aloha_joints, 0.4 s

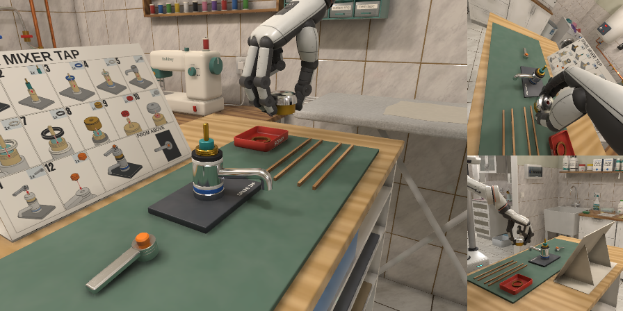R joints -7 7 94 14 75 -92, 579 186 162, -1 -2 -100, 39 92 -2, 39, tips 21 36 176, 35 96 178, 9 97 177, -15 61 79, -31 59 73. Torso joints 367. Camera 181 697 296, 68 -65 -35, -69 -72 -2
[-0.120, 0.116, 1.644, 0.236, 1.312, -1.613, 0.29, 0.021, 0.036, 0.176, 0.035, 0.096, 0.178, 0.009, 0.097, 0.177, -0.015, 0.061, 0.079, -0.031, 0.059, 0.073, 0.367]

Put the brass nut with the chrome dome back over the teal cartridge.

[-0.251, 0.386, 1.233, 0.119, 1.709, -1.969, 0.18, 0.026, 0.069, 0.166, 0.032, 0.078, 0.173, 0.008, 0.081, 0.171, -0.015, 0.061, 0.079, -0.030, 0.059, 0.073, 0.367]
